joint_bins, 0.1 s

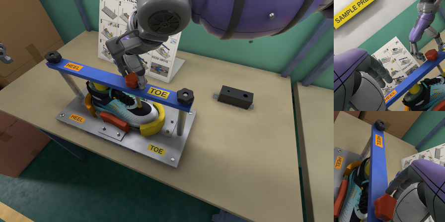R joints 129 22 -97 113 70 -61 56, 458 85 222, 0 -1 -100, 73 69 -1, 52, tips 15 13 124, 21 80 126, 4 80 125, -12 80 121. L joints 141 111 -89 132 111 -57 -13, 370 310 318, 28 -19 -94, -77 54 -34, 55, tips 15 -12 125, 21 -82 126, 4 -82 125, -13 -82 122. Torso joints 420. Base. Head 0 54. Camera 163 0 491, 58 0 -81, 0 -100 0

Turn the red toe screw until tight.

122 129 134 116 157 133 72 137 128 128 128 128 128 128 128 128 128 128 128 128 128 128 128 128 128 128 128 145 128 128 128 128 128 128 128 128 128 128 128 128 128 128 128 128 128 128
